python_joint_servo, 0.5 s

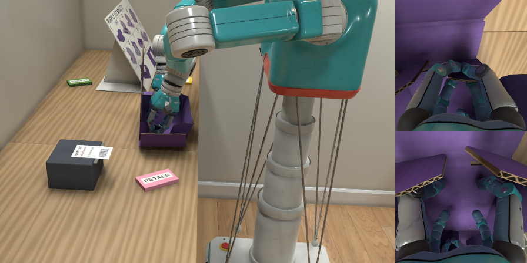R joints 74 23 -88 83 -98 59 114, 424 3 822, -3 23 -97, -77 61 17, 61, tips 0 -39 123, 39 0 124, 0 36 123, -36 0 123. L joints 81 42 -103 111 -125 65 149, 434 164 838, 32 6 -95, 59 77 25, 0, tips 0 6 123, 7 0 123, 0 -8 122, -9 0 123. Torso joints 480. Base. Camera 282 1343 1433, 2 -89 -45, -100 -5 6
right.servo_j([1.295, 0.396, -1.538, 1.454, -1.702, 1.033, 1.996])
right.gripper.move(0.061)
right.move_thumb(0.000, -0.039, 0.123)
right.move_index(0.039, 0.000, 0.124)
right.move_middle(0.000, 0.036, 0.123)
right.move_ring(-0.036, 0.000, 0.123)
left.servo_j([1.411, 0.741, -1.804, 1.937, -2.189, 1.127, 2.602])
left.gripper.move(0.000)
left.move_thumb(0.000, 0.006, 0.123)
left.move_index(0.007, 0.000, 0.123)
left.move_middle(0.000, -0.008, 0.122)
left.move_ring(-0.009, 0.000, 0.123)
torso.move(0.480)
base.move(0.000, 0.000, 0.000)

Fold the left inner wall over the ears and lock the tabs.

right.servo_j([1.277, 0.437, -1.550, 1.520, -1.743, 1.013, 2.082])
right.gripper.move(0.042)
right.move_thumb(0.000, -0.030, 0.122)
right.move_index(0.027, 0.000, 0.121)
right.move_middle(0.000, 0.026, 0.121)
right.move_ring(-0.026, 0.000, 0.121)
left.servo_j([1.408, 0.715, -1.808, 1.916, -2.182, 1.110, 2.556])
left.move_thumb(-0.001, -0.017, 0.106)
left.move_index(-0.023, 0.002, 0.098)
left.move_middle(-0.001, 0.021, 0.097)
left.move_ring(0.022, 0.002, 0.098)
